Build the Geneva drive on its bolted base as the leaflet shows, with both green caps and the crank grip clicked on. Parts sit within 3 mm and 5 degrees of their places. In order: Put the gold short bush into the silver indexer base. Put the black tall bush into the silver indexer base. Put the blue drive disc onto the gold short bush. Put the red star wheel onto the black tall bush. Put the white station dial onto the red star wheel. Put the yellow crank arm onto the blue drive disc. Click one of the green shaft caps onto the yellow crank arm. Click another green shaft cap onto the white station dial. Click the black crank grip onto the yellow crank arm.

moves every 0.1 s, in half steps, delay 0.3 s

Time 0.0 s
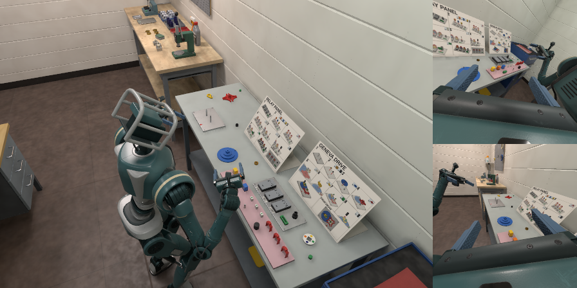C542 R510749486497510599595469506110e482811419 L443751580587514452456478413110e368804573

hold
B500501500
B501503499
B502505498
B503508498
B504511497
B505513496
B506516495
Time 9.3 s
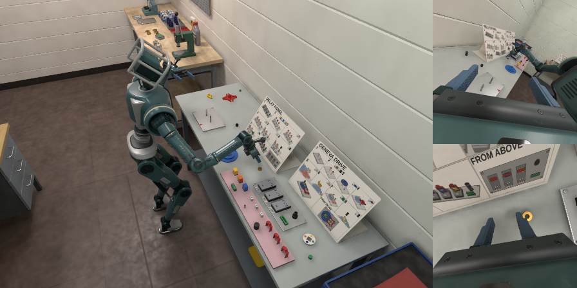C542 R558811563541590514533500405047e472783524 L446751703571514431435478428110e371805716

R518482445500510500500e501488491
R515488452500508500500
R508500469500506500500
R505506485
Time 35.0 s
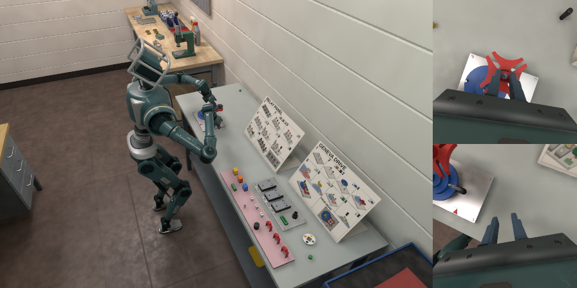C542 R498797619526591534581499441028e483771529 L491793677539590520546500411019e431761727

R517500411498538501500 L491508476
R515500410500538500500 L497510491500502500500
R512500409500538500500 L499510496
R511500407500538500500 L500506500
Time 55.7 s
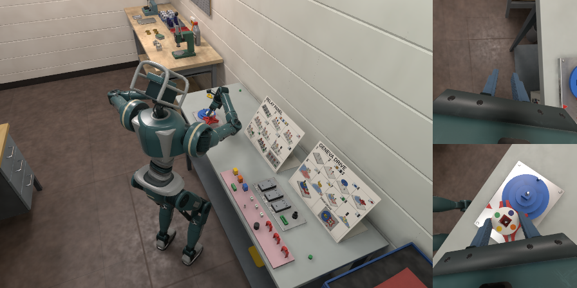C542 R483799665457589515533501594057e521766585 L407797670496591542599500511028e334752645

R500512500
R502510499
R500512500
R500514500
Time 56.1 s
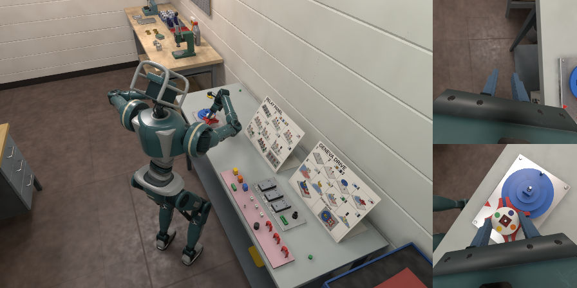C542 R484804664456589514533502594057e521767584 L407797670496591542599500511028e334752645

R500514500
R500512500
R500508500
hold
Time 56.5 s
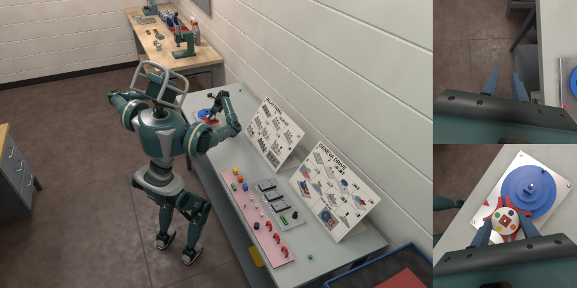C542 R484806664456589514533502594057e521768584 L407797670496591542599500511028e334752645

hold
R500504500500500500514 L492500503500494500532
R500504500500500500509 L483500506498488501500
L466498512498480501500
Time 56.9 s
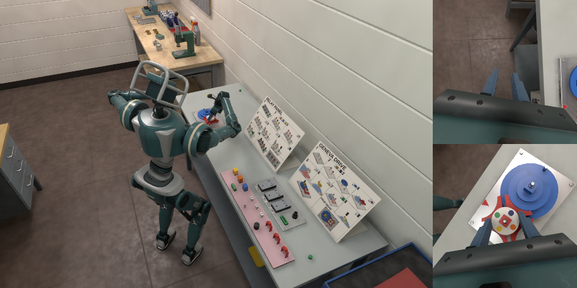C542 R484807664456589514533502594057e520769584 L407797670496591542599500511028e334752645

L453498517500472500500
L445498519500466500500
R500498500 L442498523497462499500
R503490497 L438498522497462499500
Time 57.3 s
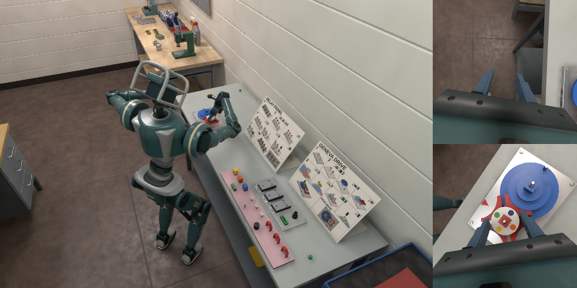C542 R484808664456589514533502594066e520769584 L400797672489591540597500525056e331751643

R509480490500504500500 L438498522500462500500
R525474474500514500500e532510471 L438496522500462500500
R542474457500524500500e550516450 L439498520498462501500
R555478444500530500500e557518435 L441496519500462500500
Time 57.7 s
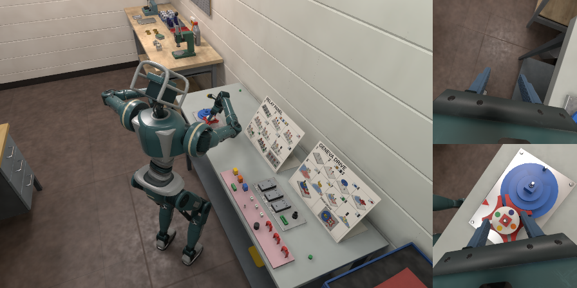C542 R485805663457589515536501593066e522769583 L385796678478591534583500555060e326749638

R559482439499532498500 L442496521500462500500
R560488436497534499500 L440498521500462500500
R562490435498536501500 L440498521499462498500
R564492435500534500500 L441498519499462498500
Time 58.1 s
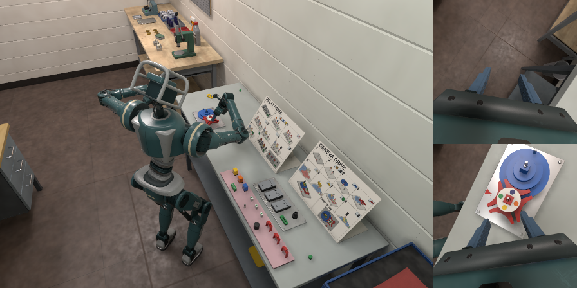C542 R496801652462589524554501584066e534772569 L374796682470592527567500574060e322746635

R562490435499534498500 L441498519500462500500
R564490435497534499500 L439500520500462500500
R564492435497534499500 L442500521500462500500
R562492435497534499500 L447502519500466500500
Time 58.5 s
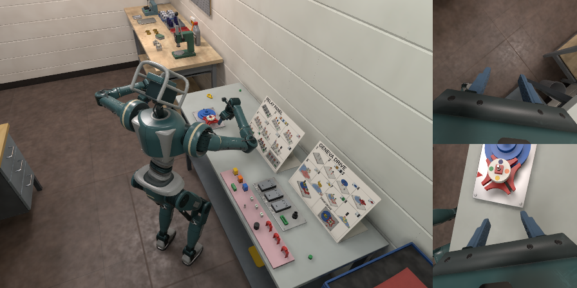C542 R510798638470590533574500567066e544773551 L360795686465592516542500591060e320745632

R562490435497534499500 L453504517500470500500
R557494439498530501500 L466506512500478500500
R551500448500526500500 L479508507500486500500
R536504464499520498500 L491506503
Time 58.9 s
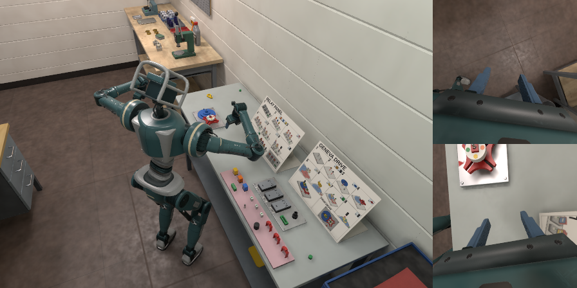C542 R523796623481590538589500545066e550770533 L348796691463593506517500599060e319745631

R520506480497512499500 L498502501500498500500
R508506493
R503504497 L500500500
hold
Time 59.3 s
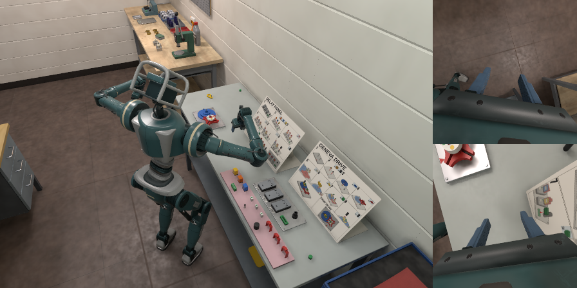C542 R531797615487591540595500531066e551767522 L346797692463593504510500599060e319745631

hold
hold
B500502496
B501506489
B502510481
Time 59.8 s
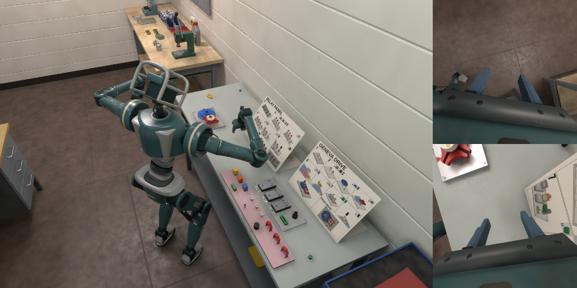C542 R532797614487591540595500531066e551767521 L346797692463593504510500599060e319745631

B503514474
B503518467
B504521461
B505524455
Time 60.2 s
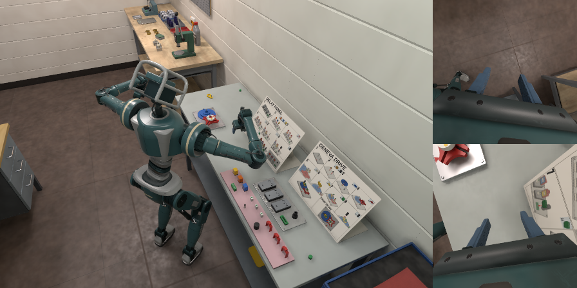C542 R532797611489591541597500526066e547767517 L351797698463593506516500599060e321745639

B506527448
B506530444
B507532439
B508534435
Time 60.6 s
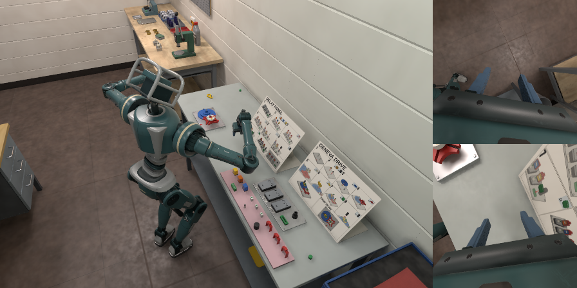C542 R533797603495591542599500512066e534767507 L365797714464593511529500596060e327745659

B508535433
B508536431
B509537429
B509537429
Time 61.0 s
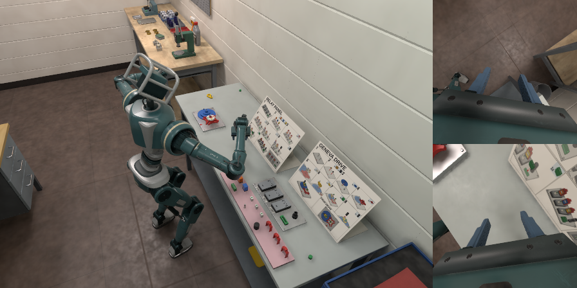C542 R532797591503591542600500493066e515767497 L388797732467593517547500588060e341745686

B509537429
B508537429
B508536432
B508534436
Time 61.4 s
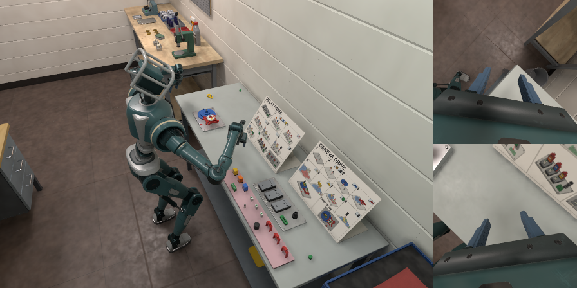C542 R528797578512591540596500471066e491767490 L419797747471593524565500576060e363745713

B507532439
B506530442
B506527447
B505524453
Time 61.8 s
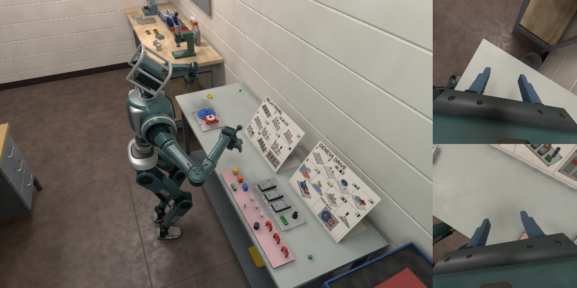C542 R522797567520591537588500453066e468767488 L449797755477593529579500562060e387745732

B504521460
R500500500 B504518466
B503515473
B502511480
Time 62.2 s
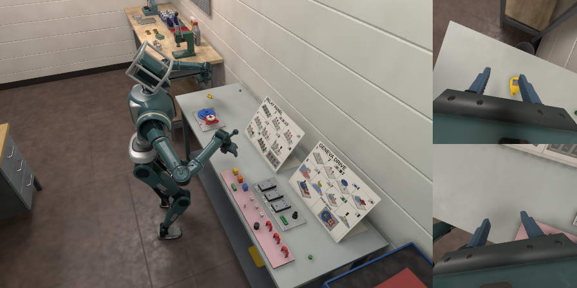C542 R516797560525591534580500440066e451767490 L471797756481593533587500549060e407745743

B501506488
hold
hold
hold
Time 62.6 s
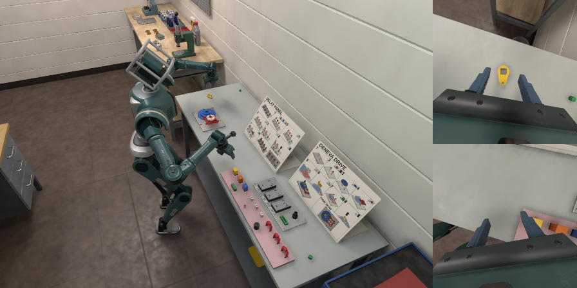C542 R513797557527591532576500435066e444767491 L481797756483593534590500543060e416745747

hold
hold
L496508506
L489518510
L489524510
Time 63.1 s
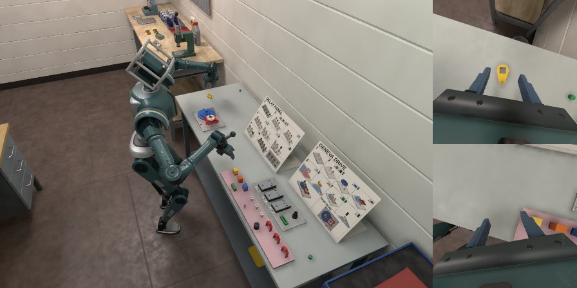C542 R513797557527591532576500435066e444767491 L481797756483593534590500543060e416745747

L492524507500498500500
L497520503
L500514500
hold
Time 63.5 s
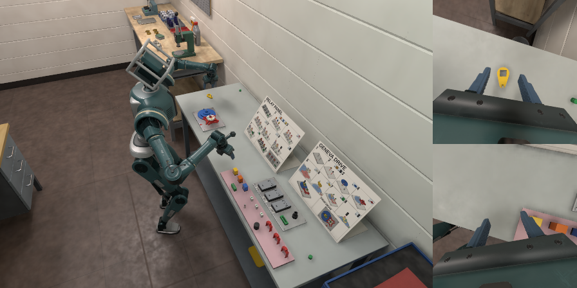C542 R513797557527591532576500435066e444767491 L479801758483593534590500544060e414745747

L500504500
hold
hold
hold
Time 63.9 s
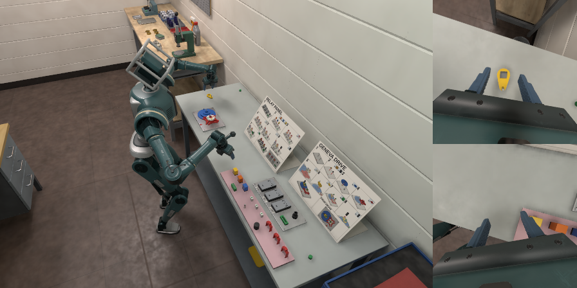C542 R513797557527591532576500435066e444767491 L479804758483593534590500544060e414745747

L502508499
L502520499
L504536499
L504546499499500498490
L502548499
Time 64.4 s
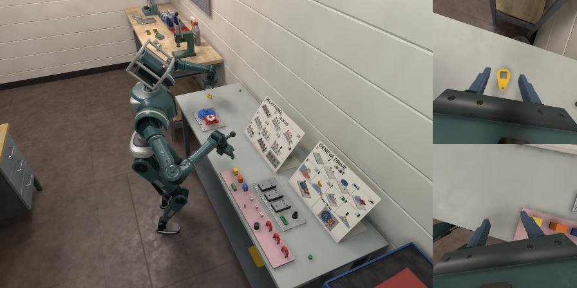C542 R513797557527591532576500435066e444767491 L479805758483593534590500544060e415745747

L500544500500500500491
L500532500
L500520500
hold
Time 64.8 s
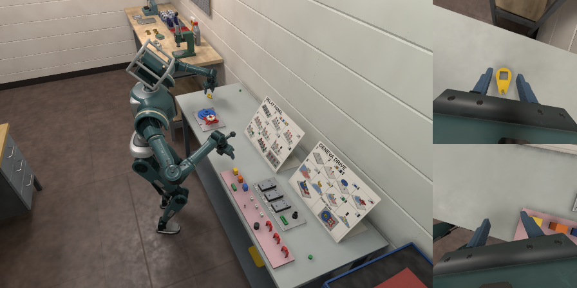C542 R513797557527591532576500435066e444767491 L480816758483593533590500544046e416748747

L500502500
L500500500500500500460
L500500500500500500460
L500500500500500500462
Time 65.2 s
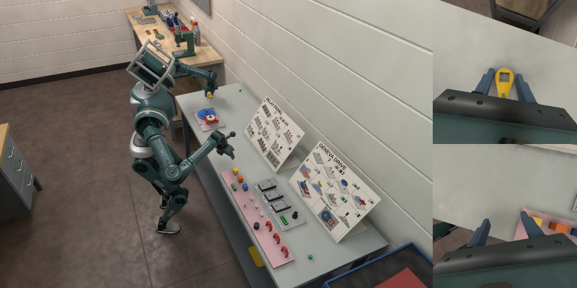C542 R513797557527591532576500435066e444767491 L480818758483593533590500544046e417748746

hold
hold
hold
hold
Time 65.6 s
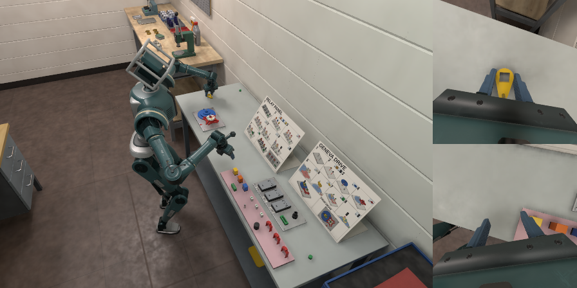C542 R513797557527591532576500435066e444767491 L480819758483593533590500544036e417748746

hold
L499486498500502500500
L501472496500506500500
L500464489500516500500
L502462482500528500500
L503466478500534500500
L501474474498536501500
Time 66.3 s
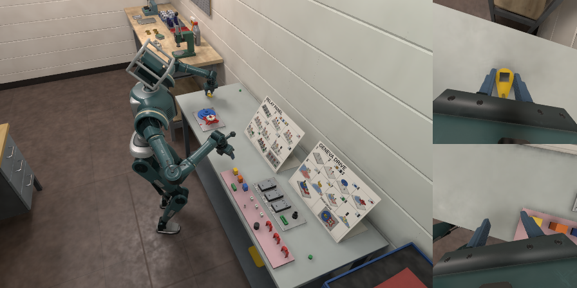C542 R513797557527591532576500435066e444767491 L480814757486593534592500539036e415747747

L503480473498538501500
L503484473500538500500
L501488474500538500500
L503490473500538500500
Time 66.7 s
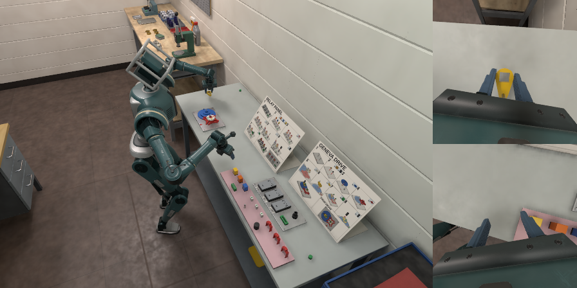C542 R513797557527591532576500435066e444767491 L480807751495593537599500512036e411744747

L503490473498538501500
L503492471498536501500
L501494472500536500500
L501494472500538500500
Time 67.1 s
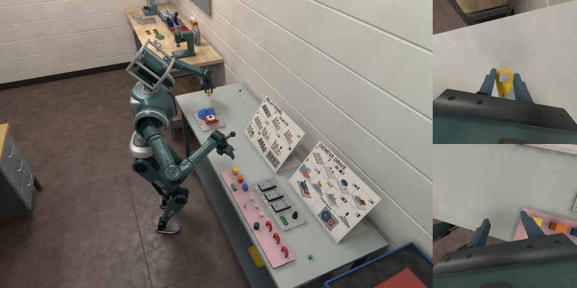C542 R513797557527591532576500435066e444767491 L481805745506593537599500483036e407741748

L503494471500538500500
L503494471500538500500
L501496472498538501500
L501496472498536501500
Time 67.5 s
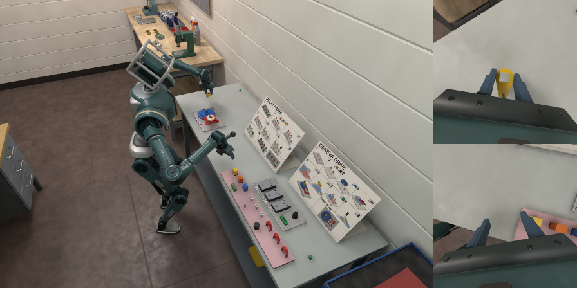C542 R513797557527591532576500435066e444767491 L481803739516593534590500456036e404739748

L503494471500536500500
L502494470500538500500
L500494470498538501500
L500496470498538501500
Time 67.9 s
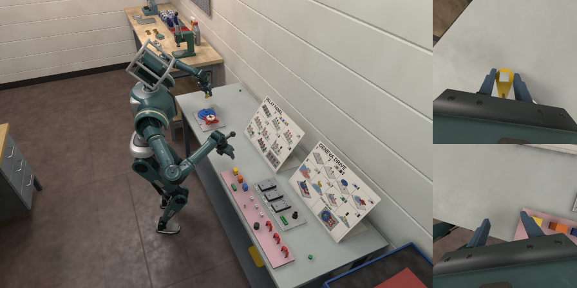C542 R513797557527591532576500435066e444767491 L482802733525593528574500432036e401737747

L500496470499538498500
L500494470499538498500e487500498
L500494470498538501500e489500498
L502494470498538501500
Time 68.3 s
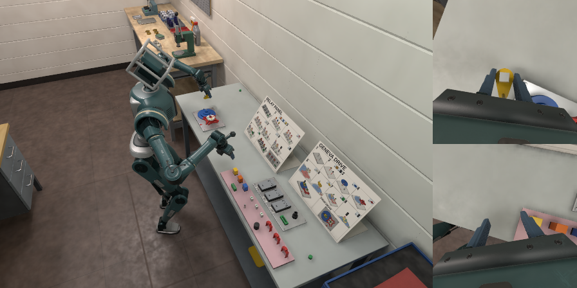C542 R513797557527591532576500435066e444767491 L482801725533593518548500412036e398735747

L499496468500538500500
L499494468500538500500
L497496469500538500500
L499494468500538500500
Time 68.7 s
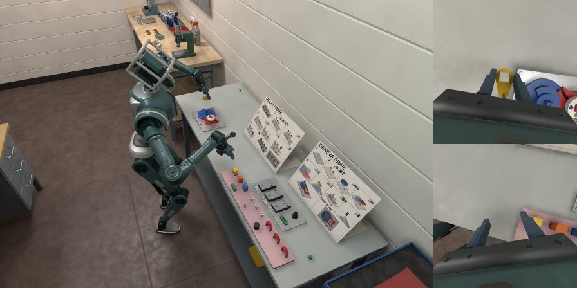C542 R513797557527591532576500435066e444767491 L482800719536593509524500403036e396734747

L500494470500538500500
L498494471498538501500
L497496469498538501500
L497494469500538500500
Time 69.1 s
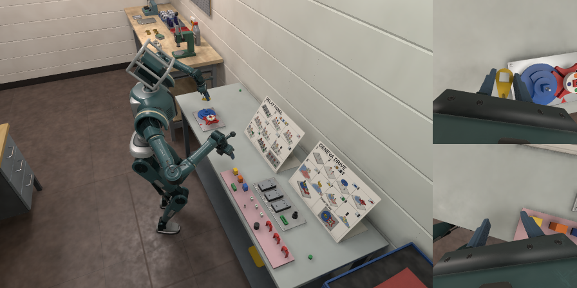C542 R513797557527591532576500435066e444767491 L481799712537593498495500400036e395734747

L497494469500538500500
L497494469500536500500
L497496469498536501500
L497496469498538501500
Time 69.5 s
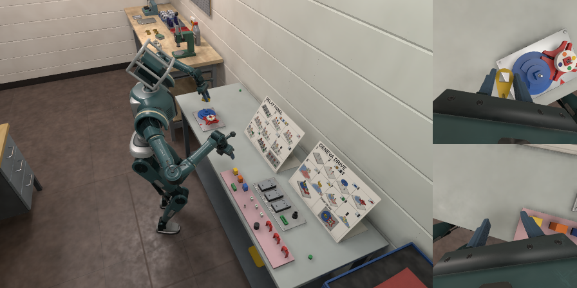C542 R513797557527591532576500435066e444767491 L481797706535593487466500406036e396734747

L496494472500538500500
L496494470500538500500
L496496470500538500500
L496496470500538500500
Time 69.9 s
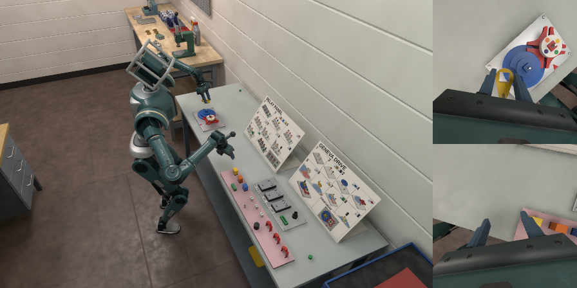C542 R513797557527591532576500435066e444767491 L480796699530593478441500419036e398735747

L496496470498538501500
L496496472498538501500
L496496472500538500500
L496496472500538500500
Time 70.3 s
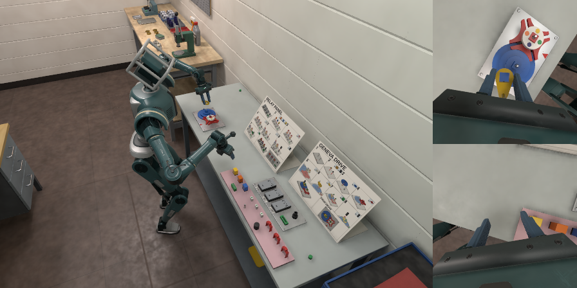C542 R513797557527591532576500435066e444767491 L479795692523593470420500440036e403738747

L495500474500534500500
L496502476500530500500
L498502484500522500500
L499504490500514500500
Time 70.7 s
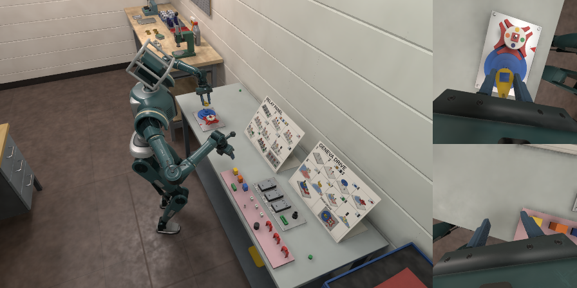C542 R513797557527591532576500435066e444767491 L478795686514593465407500464036e408741748

L499508496
L499512498
L500508500
L500504500
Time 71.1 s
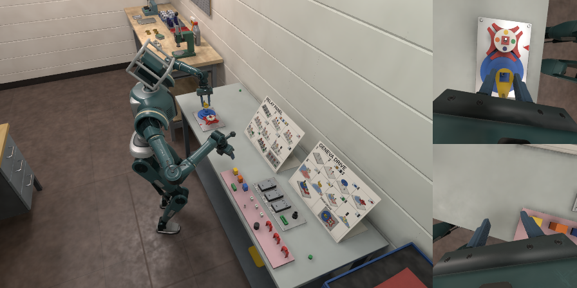C542 R513797557527591532576500435066e444767491 L478796684509593464403500476036e412743747

hold
L500502500
hold
hold
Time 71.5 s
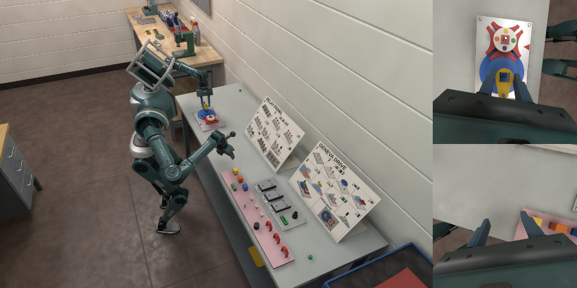C542 R513797557527591532576500435066e444767491 L478797684509593464403500475036e412744747

hold
L500506500
L502514499
L501520497497502499500
L501522497
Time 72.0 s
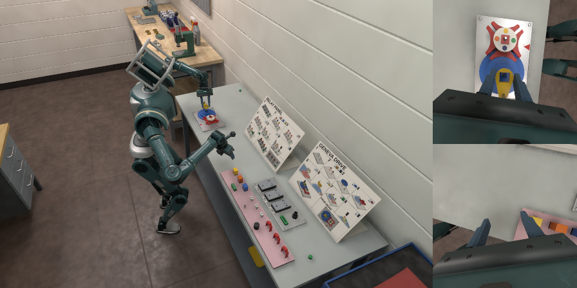C542 R513797557527591532576500435066e444767491 L478798684509593464403500475036e412744747

L502518499499500498500
L502514499
L500512500
L500510500
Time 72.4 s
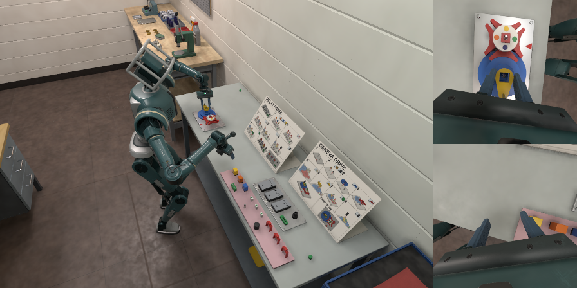C542 R513797557527591532576500435066e444767491 L478802683510592463403501476036e412744747

L500510500
L500512500
L500514500
L500512500
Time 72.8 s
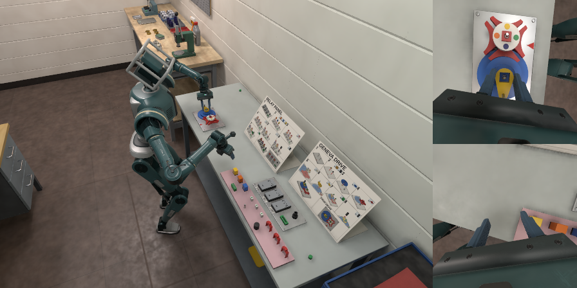C542 R513797557527591532576500435066e444767491 L478805683510592463403501476036e412745747

hold
L500502500
hold
hold
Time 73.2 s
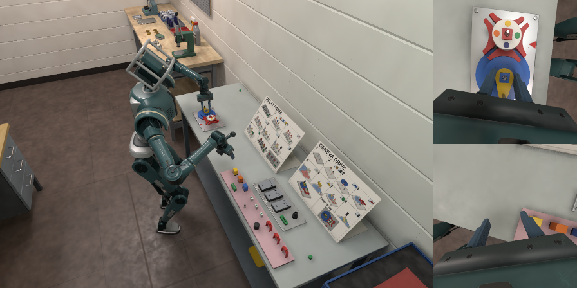C542 R513797557527591532576500435066e444767491 L478807683510592463403501476036e412745747

L500502500500500500515
L500502500500500500509
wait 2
L501492502
L501480504500498500500
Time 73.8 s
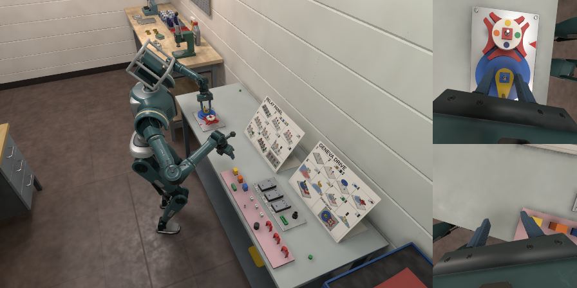C542 R513797557527591532576500435066e444767491 L478807683510592463403501476045e412745747

L511470513498492501500
L526462531497482499500
L538466548497472499494
L544480559497466499500
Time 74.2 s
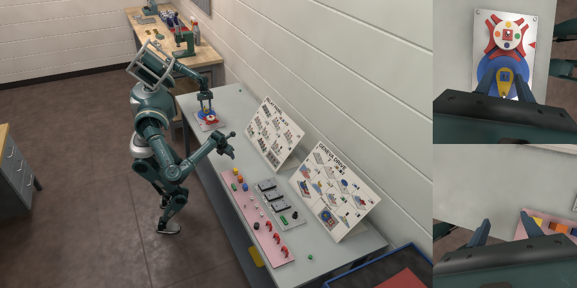C542 R513797557527591532576500435066e444767491 L479803684511592463404501473045e412744747

L547496562497464499500
L548504564497464497500
L549506565497464497500
L549508565497464499500
